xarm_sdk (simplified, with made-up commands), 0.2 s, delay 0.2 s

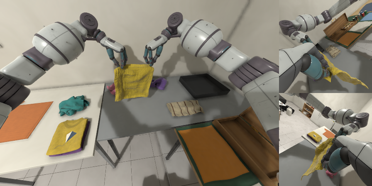R 783 -192 1147, -2 15 -99, -17 97 15, 0, tips 21 50 152, 31 60 154, 6 61 153. L 785 8 1145, -3 -14 -99, 26 96 -14, 0, tips 21 -45 154, 29 -66 155, 4 -63 156. Base. Head -10 42. Camera 213 -15 1414, 73 -13 -67, -17 -98 0
right.set_servo_cartesian([782.5, -191.7, 1146.5, 171.4, 0.1, -169.9])
right.set_gripper_position(0)
right.move_thumb(20.6, 50.4, 152.3)
right.move_index(30.6, 59.5, 154.0)
right.move_middle(6.5, 60.7, 152.8)
left.set_servo_cartesian([784.8, 7.7, 1145.1, -172.0, 0.2, 165.0])
left.set_gripper_position(0)
left.move_thumb(20.7, -45.0, 153.9)
left.move_index(29.2, -66.2, 155.2)
left.move_middle(4.0, -63.0, 155.6)
base.move(0.0, 0.0, 0.0)
head.move(-10.0, 42.1)

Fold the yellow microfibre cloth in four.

right.set_servo_cartesian([782.5, -191.8, 1146.6, 171.5, 0.1, -169.9])
right.move_thumb(25.8, 82.5, 137.0)
right.move_index(27.8, 37.3, 142.9)
right.move_middle(7.0, 52.4, 148.0)
left.set_servo_cartesian([784.8, 7.9, 1145.2, -172.0, 0.2, 165.1])
left.move_thumb(26.3, -83.9, 136.8)
left.move_index(28.4, -42.0, 144.1)
left.move_middle(7.3, -49.2, 147.5)
base.move(-0.1, 0.0, 0.0)
head.move(-10.1, 42.1)
